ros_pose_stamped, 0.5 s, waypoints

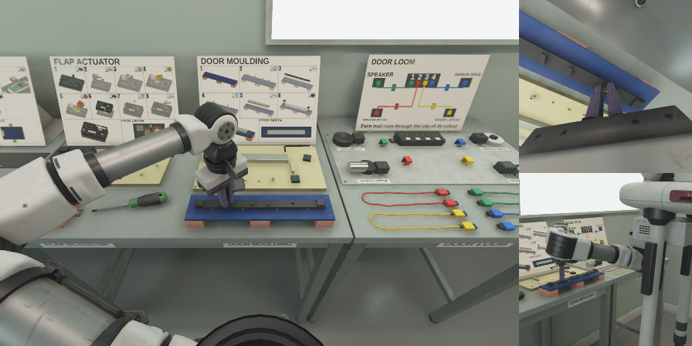R 626 86 51, -1 1 -100, -68 73 1, 9. Base. Head 0 44. Camera 252 0 509, 72 0 -69, 0 -100 0
pose: {position: {x: 0.6264, y: 0.0858, z: 0.0507}, orientation: {x: 0.365, y: -0.931, z: -0.004, w: 0.003}}
gripper: {position: 0.0088}
base: {forward: 0.0000, left: 0.0000, turn_left: 0.000}
head: {pan: 0.005, tilt: 0.768}

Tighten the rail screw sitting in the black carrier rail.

pose: {position: {x: 0.6263, y: 0.0860, z: 0.0506}, orientation: {x: -0.199, y: -0.980, z: 0.002, w: 0.004}}
gripper: {position: 0.0000}
base: {forward: -0.0002, left: 0.0002, turn_left: 0.000}
